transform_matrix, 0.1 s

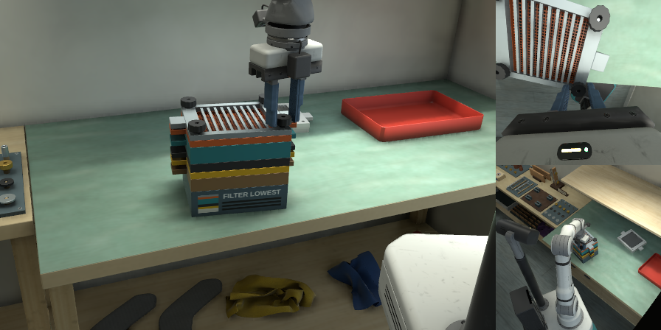R 304 370 975, 0 0 -100, 54 -84 0, 35. Camera -539 426 1302, 90 0 -45, 1 -100 3
matrix: 0.843 0.537 0.002 0.304 0.537 -0.843 -0.004 0.370 -0.001 0.004 -1.000 0.975; gripper: 0.035

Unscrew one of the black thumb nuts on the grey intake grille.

matrix: 0.999 0.054 0.000 0.304 0.054 -0.999 -0.004 0.369 -0.001 0.004 -1.000 0.975
